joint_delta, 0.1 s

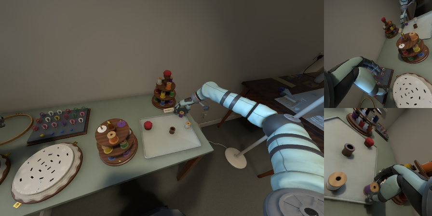R joints 56 73 -45 82 126 -67 -32, 580 -331 44, 0 0 -100, 50 87 0, 33, tips 12 17 105, 20 62 105, 6 62 105. L joints 75 108 -43 122 129 -67 23, 466 294 272, 0 -1 -100, -82 57 0, 39, tips 12 -13 104, 20 -65 105, 5 -65 105. Torso joints 148. Base. Head -20 31. Camera 212 -31 519, 64 -29 -71, -33 -94 9

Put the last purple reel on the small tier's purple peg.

R492493500494494507490491t500505500i500496500m500495500 L500500500500500500500501t500500500i500499500m500500500 B500500500
